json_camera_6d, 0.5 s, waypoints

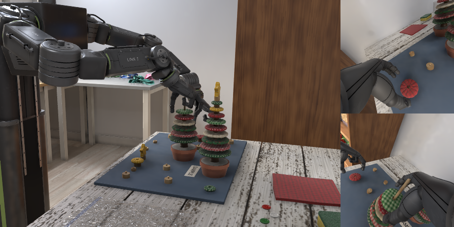R 47 -11 1141, -3 87 49, 100 0 5, 66, tips 12 0 104, 21 78 105, 5 78 105, -8 34 51, -18 34 46. L 123 53 1369, -17 98 -9, -89 -11 45, 58, tips 13 -4 105, 20 -75 105, 6 -74 106, -8 -34 55, -18 -33 50. Base. Camera 409, 1 -98 -22
{"right": {"position": [0.047, -0.011, 1.141], "rotation": [-0.038, -0.489, 0.872, 0.999, 0.005, 0.046], "gripper": 0.066, "thumb": [0.012, 0.000, 0.104], "index": [0.021, 0.078, 0.105], "middle": [0.005, 0.078, 0.105], "ring": [-0.008, 0.034, 0.051], "little": [-0.018, 0.034, 0.046]}, "left": {"position": [0.123, 0.053, 1.369], "rotation": [-0.432, -0.156, -0.888, -0.885, -0.112, 0.451], "gripper": 0.058, "thumb": [0.013, -0.004, 0.105], "index": [0.020, -0.075, 0.105], "middle": [0.006, -0.074, 0.106], "ring": [-0.008, -0.034, 0.055], "little": [-0.018, -0.033, 0.050]}, "base": [0.000, 0.000, 0.000]}

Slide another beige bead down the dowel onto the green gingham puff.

{"right": {"position": [0.024, -0.002, 1.084], "rotation": [-0.015, -0.465, 0.885, 1.000, 0.004, 0.019], "gripper": 0.047, "thumb": [0.012, 0.011, 0.104], "index": [0.020, 0.067, 0.105], "middle": [0.005, 0.068, 0.105], "ring": [-0.008, 0.034, 0.056], "little": [-0.018, 0.033, 0.050]}, "left": {"position": [0.123, 0.053, 1.369], "rotation": [-0.432, -0.155, -0.888, -0.886, -0.113, 0.451], "gripper": 0.057, "thumb": [0.013, -0.004, 0.105], "index": [0.020, -0.075, 0.105], "middle": [0.006, -0.075, 0.105], "ring": [-0.008, -0.034, 0.055], "little": [-0.017, -0.033, 0.050]}, "base": [0.000, 0.000, 0.000]}
